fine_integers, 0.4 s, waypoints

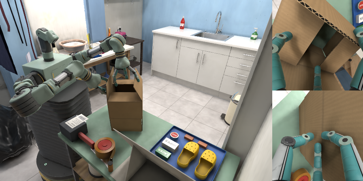R 467 -36 1012, 37 57 -73, 92 -16 35, 21, tips 0 -18 147, 18 8 147, -15 9 146. L 562 48 1050, 23 -5 -97, 96 -14 24, 133, tips 0 87 141, 59 -35 147, -59 -34 146. Base. Camera 956 -844 1544, -30 81 -50, 94 35 1
46710,-3579,101172,-20077,-19272,-10629,2145,0,-1847,14678,1800,772,14740,-1546,944,14644,56161,4812,105006,22283,19240,2147,13326,0,8703,14132,5906,-3460,14663,-5929,-3412,14620,0,0,0

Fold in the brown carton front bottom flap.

46740,-3639,101141,-20075,-19261,-10621,4597,0,-1793,14732,4309,3737,15161,-1584,954,14731,56151,4842,105043,22294,19248,2142,9984,0,3501,14514,5937,-3494,14650,-5963,-3421,14607,-2,0,-2
